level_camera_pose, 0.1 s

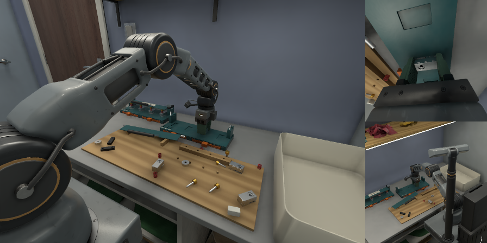R 102 339 670, 0 100 1, 50 -1 86, 44. Base. Camera 377, 0 41 91, 100 -1 0
R526585418500600501550499586044 B500500500

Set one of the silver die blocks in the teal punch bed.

R525587417500600500551500586037
